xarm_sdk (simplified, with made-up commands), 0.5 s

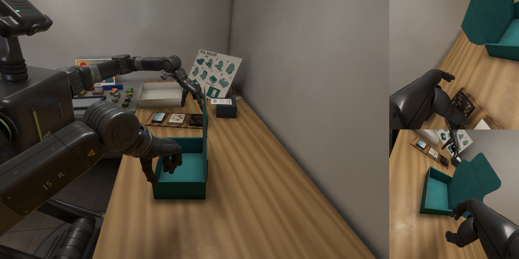R 487 -200 174, 8 -3 -100, 50 87 1, 36, tips 15 21 124, 24 72 125, 6 73 125, -10 40 66, -22 39 59. L 558 338 118, 5 0 -100, -91 42 -4, 96, tips 15 11 123, 23 -102 125, 6 -105 125, -10 -40 67, -22 -39 60. Base. Camera 573 -594 539, -1 86 -51, 100 0 -1
right.set_servo_cartesian([487.0, -199.8, 174.1, 179.4, 4.9, 149.9])
right.set_gripper_position(319)
right.move_thumb(15.1, 21.1, 124.1)
right.move_index(23.6, 71.8, 125.3)
right.move_middle(6.3, 72.6, 125.1)
right.move_ring(-9.8, 40.1, 66.5)
right.move_little(-21.6, 39.3, 59.5)
left.set_servo_cartesian([557.8, 337.9, 117.5, -177.6, 0.9, -114.8])
left.set_gripper_position(850)
left.move_thumb(15.1, 10.6, 123.5)
left.move_index(23.4, -102.4, 125.4)
left.move_middle(6.4, -104.6, 125.4)
left.move_ring(-10.2, -40.1, 66.6)
left.move_little(-21.6, -39.2, 59.7)
base.move(0.0, 0.0, 0.0)

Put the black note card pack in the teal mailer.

right.set_servo_cartesian([487.0, -199.6, 174.0, 179.4, 4.9, 149.9])
right.set_gripper_position(316)
right.move_thumb(15.2, 20.8, 124.1)
right.move_index(24.1, 72.3, 125.3)
right.move_middle(6.2, 72.1, 125.1)
right.move_ring(-9.8, 40.8, 66.9)
right.move_little(-21.0, 39.5, 58.6)
left.set_servo_cartesian([584.1, 394.2, 106.5, -178.8, -0.4, -97.8])
left.move_thumb(15.1, 10.1, 123.7)
left.move_index(23.6, -104.7, 125.0)
left.move_middle(6.3, -104.6, 125.2)
left.move_ring(-10.3, -40.2, 66.3)
left.move_little(-21.0, -39.3, 59.6)
base.move(-0.1, 0.0, 0.0)
